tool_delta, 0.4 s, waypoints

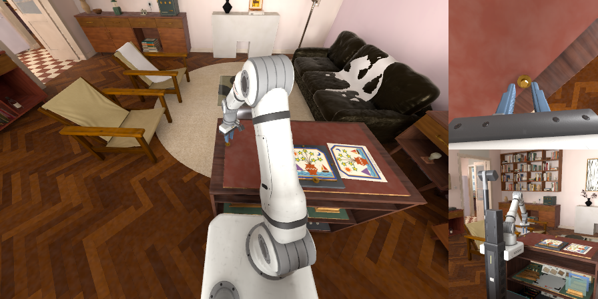R 28 643 591, 0 100 -1, -71 0 -70, 27. Base. Head 3 52. Camera 1530, 0 78 62, 100 0 0

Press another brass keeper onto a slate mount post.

R493502502501499499500 B500500500
